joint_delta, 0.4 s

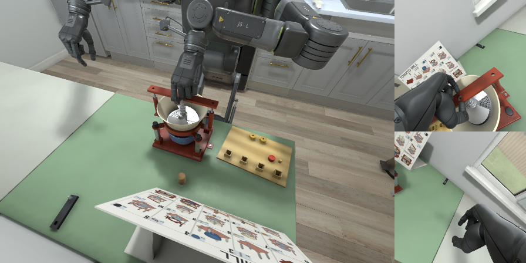R joints 97 89 -86 125 71 -67 41, 413 -374 231, 0 0 -100, 100 -1 0, 16, tips 15 25 124, 15 69 125, 7 44 74, -10 40 66, -21 39 60. L joints 90 24 -84 112 53 -92 85, 465 15 206, -2 -2 -100, -100 2 2, 13, tips 18 -27 107, 17 -65 108, 7 -45 63, -10 -42 56, -22 -42 51. Torso joints 272. Base. Camera 866 191 562, -62 -19 -76, -32 95 3

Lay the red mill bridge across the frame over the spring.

R500500500500500500500501t500500500i500500500m500500500r500500500l500500500 L495500496500493503502487t501486494i503514493m500501500r500500500l500500500 B500500500
